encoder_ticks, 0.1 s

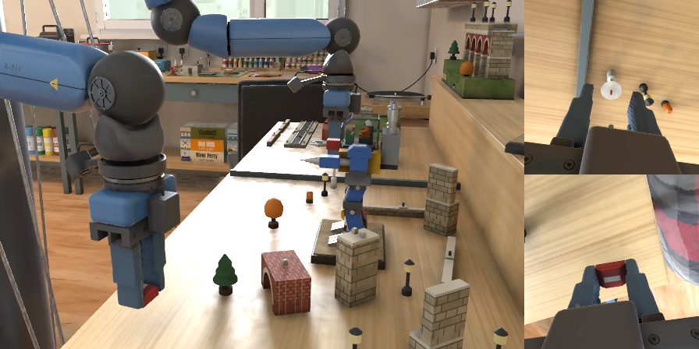R joints 13 -19 104 0 -84 -4, 300 -269 850, 0 0 -100, -17 -99 0, 31. L joints 11 8 83 0 -91 -11, 478 290 886, 0 0 -100, -1 -100 0, 40. Torso joints 832. Base. Camera 540 -748 1138, -20 94 -29, 98 20 0
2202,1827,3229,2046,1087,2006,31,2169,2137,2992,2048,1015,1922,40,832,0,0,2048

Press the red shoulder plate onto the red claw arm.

2198,1818,3323,2046,1000,2010,0,2169,2138,2992,2048,1015,1922,40,832,0,0,2048
